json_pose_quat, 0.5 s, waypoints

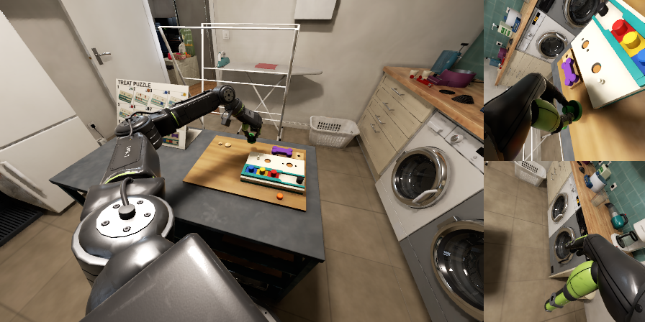R 385 -304 345, 0 0 -100, 100 0 0, 96, tips 15 -12 123, 21 106 124, 4 106 125, -13 107 122, -28 104 102. L 538 454 109, 22 18 -96, -64 77 0, 4, tips 15 -33 124, 16 -59 126, 7 -45 64, -10 -42 58, -21 -41 52. Base. Head 45 42. Camera 80 60 506, 53 52 -67, 71 -71 0
{"right": {"position": [0.385, -0.304, 0.345], "rotation": [0.001, -0.707, -0.707, 0.000], "gripper": 0.096, "thumb": [0.015, -0.012, 0.123], "index": [0.021, 0.106, 0.124], "middle": [0.004, 0.106, 0.125], "ring": [-0.013, 0.107, 0.122], "little": [-0.028, 0.104, 0.102]}, "left": {"position": [0.538, 0.454, 0.109], "rotation": [0.135, -0.337, 0.931, 0.047], "gripper": 0.004, "thumb": [0.015, -0.033, 0.124], "index": [0.016, -0.059, 0.126], "middle": [0.007, -0.045, 0.064], "ring": [-0.010, -0.042, 0.058], "little": [-0.021, -0.041, 0.052]}, "base": [0.000, 0.000, 0.000], "head": [0.785, 0.733]}

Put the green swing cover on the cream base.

{"left": {"position": [0.534, 0.402, 0.109], "rotation": [0.118, -0.592, 0.793, 0.082], "gripper": 0.000, "thumb": [0.015, -0.043, 0.122], "index": [0.017, -0.050, 0.123], "ring": [-0.010, -0.041, 0.058]}, "head": [0.783, 0.733]}
